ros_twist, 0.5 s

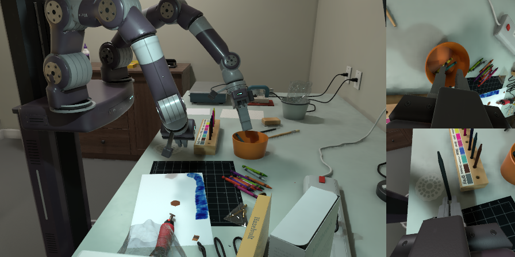R 380 -124 64, 0 71 -70, 100 0 0, 7. L 582 -33 91, 29 -35 -89, 6 -92 38, 24. Base. Camera 539 -1031 442, -13 93 -34, 99 13 -1

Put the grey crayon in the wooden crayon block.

right_twist: {linear: {x: 0.000, y: 0.000, z: 0.000}, angular: {x: 0.00, y: 0.00, z: 0.00}}
right_gripper: {position: 0.006}
left_twist: {linear: {x: -0.052, y: 0.007, z: 0.069}, angular: {x: -0.09, y: 0.04, z: -0.05}}
left_gripper: {position: 0.024}
cmd_vel: {linear: {x: 0.000, y: 0.000}, angular: {z: 0.000}}
